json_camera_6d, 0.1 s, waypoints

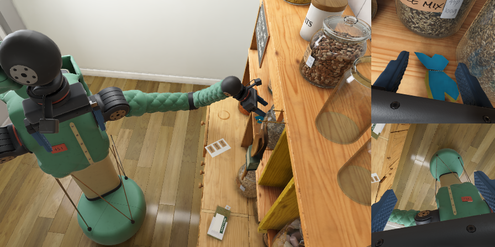R -249 26 569, 0 63 78, -87 38 -31, 110. L 365 -65 1157, 81 46 36, -16 77 -62, 66. Camera 2125, 0 -63 -78
{"right": {"position": [-0.249, 0.026, 0.569], "rotation": [0.492, 0.678, -0.547, -0.871, 0.380, -0.312], "gripper": 0.110}, "left": {"position": [0.365, -0.065, 1.157], "rotation": [0.564, -0.448, -0.694, -0.159, 0.766, -0.623], "gripper": 0.066}}

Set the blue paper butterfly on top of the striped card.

{"right": {"position": [-0.249, 0.026, 0.569], "rotation": [0.492, 0.677, -0.547, -0.871, 0.381, -0.312], "gripper": 0.110}, "left": {"position": [0.371, -0.061, 1.160], "rotation": [0.564, -0.448, -0.693, -0.158, 0.766, -0.623], "gripper": 0.067}}
